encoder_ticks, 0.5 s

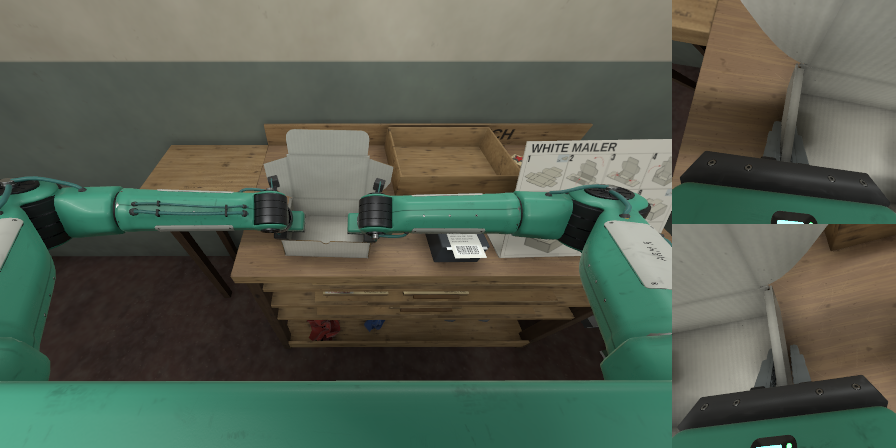R joints 74 31 -97 112 -138 80 -90, 574 -87 21, 49 -2 -87, -4 -100 0, 19. L joints 79 38 -102 113 43 -71 85, 584 132 22, 49 -2 -87, -3 -100 0, 9. Torso joints 655. Base. Head 0 50. Camera 125 0 592, 64 0 -77, 0 -100 0
2890,2405,945,3317,478,2957,1023,19,2941,2483,886,3338,2541,1237,3018,9,655,0,0,2048,2047,2621

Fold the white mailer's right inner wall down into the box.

2879,2406,933,3314,441,2948,1038,13,2939,2482,884,3339,2524,1231,3029,7,653,0,0,2048,2046,2621
